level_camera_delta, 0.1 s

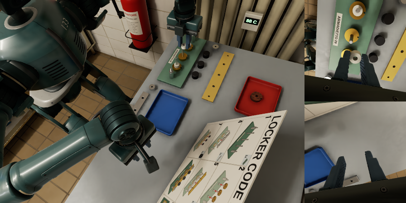R -106 529 152, 1 100 1, -66 1 -75, 38. L 46 538 556, -1 100 0, 88 1 -48, 21. Base. Camera 655, -12 86 50, 99 14 0

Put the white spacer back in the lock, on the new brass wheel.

R500500500 L497510520500500501479 B500500500
